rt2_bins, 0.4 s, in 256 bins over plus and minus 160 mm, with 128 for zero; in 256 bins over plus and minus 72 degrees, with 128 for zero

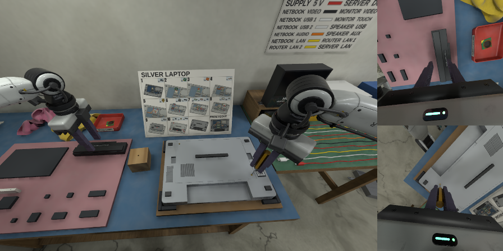R 371 -222 934, 0 0 -100, 77 64 0, 17. L 490 377 902, 0 0 -100, 100 5 0, 46. Base. Head 0 45. Camera 150 0 1335, 71 0 -71, 0 -100 0

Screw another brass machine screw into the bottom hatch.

0 129 129 128 128 128 50 255 128 128 128 128 128 128 163 128 128 128 128 128
